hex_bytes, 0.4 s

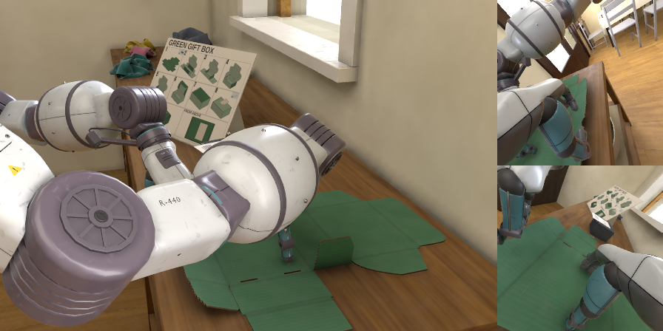R 47 514 896, 1 100 1, -29 -1 96, 107, tips 20 -6 153, 30 122 154, 5 122 153. L -136 488 852, 7 100 -4, -65 8 76, 28, tips 24 -24 133, 24 -92 135, 8 -55 93. Base. Camera 535, 0 38 93, 100 1 0

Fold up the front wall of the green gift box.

8008008008008008001A38008008008008008008008008008F8841909753833B86C27800800800800800800800800800800800800
